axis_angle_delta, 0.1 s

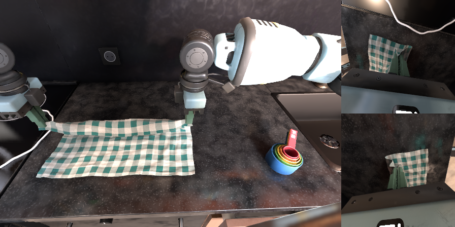R 476 -140 1037, 2 0 -100, -99 17 -2, 2. L 555 292 1034, 1 1 -100, 98 -17 1, 2. Base. Head -12 44. Camera 162 -17 1379, 71 -15 -69, -21 -98 0

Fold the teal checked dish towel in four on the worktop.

right position: -3.7 0.8 -2.1; rotation: 0.23 0.97 0.02 0.5; gripper: 0.3
left position: -3.6 0.8 -2.0; rotation: -0.33 0.93 -0.14 0.4; gripper: 0.3
base: 0.0 0.0 0.0
